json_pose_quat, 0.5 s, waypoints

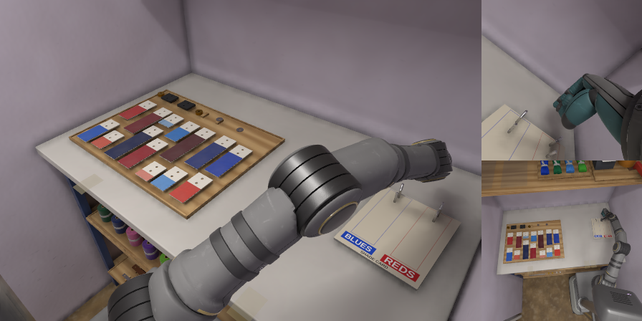R 706 -141 115, 33 10 -94, 94 -8 32, 0, tips 18 37 67, 15 39 104, 5 37 63. Base. Camera -29 -243 651, 58 53 -62, 65 -76 -4
{"arm": {"position": [0.706, -0.141, 0.115], "rotation": [0.076, 0.719, 0.673, 0.155], "gripper": 0.000, "thumb": [0.018, 0.037, 0.067], "index": [0.015, 0.039, 0.104], "middle": [0.005, 0.037, 0.063]}, "base": [0.000, 0.000, 0.000]}

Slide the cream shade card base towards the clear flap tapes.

{"arm": {"position": [0.684, -0.152, 0.104], "rotation": [0.020, 0.768, 0.639, 0.029], "thumb": [0.018, 0.037, 0.068], "index": [0.014, 0.040, 0.105], "middle": [0.005, 0.036, 0.063]}}
